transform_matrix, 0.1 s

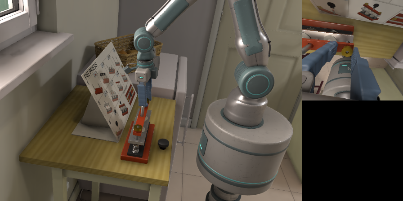R 424 9 146, -14 -8 -99, -16 -98 10, 42. Base. Camera 348 1070 710, 5 -88 -47, -99 -11 11
matrix: 0.978 -0.155 -0.140 0.424 -0.167 -0.983 -0.076 0.009 -0.126 0.098 -0.987 0.146; gripper: 0.042
base: 0.000 0.000 0.000

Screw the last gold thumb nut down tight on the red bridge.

matrix: 0.982 -0.159 -0.103 0.423 -0.168 -0.982 -0.083 0.007 -0.088 0.098 -0.991 0.146
